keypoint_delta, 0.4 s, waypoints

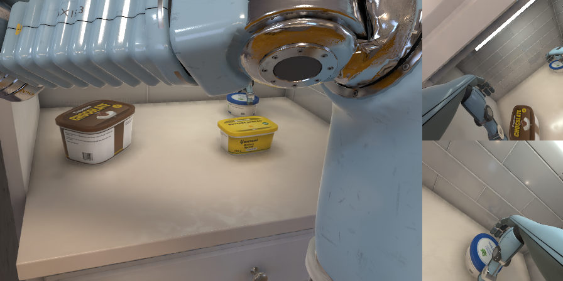R 117 328 1095, 1 100 -1, -23 1 97, 108, tips 16 27 127, 25 151 128, 7 151 127, -11 152 123, -28 154 105. L -192 34 710, 0 100 0, 33 0 -94, 108, tips 16 -23 126, 25 -155 127, 7 -155 127, -11 -156 122, -28 -156 103. Camera 1284, 3 41 91, 100 -7 0

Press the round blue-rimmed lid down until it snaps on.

R494486467493501505526498502t500500500i500500500m500500500r500500500l500500500 L500500500
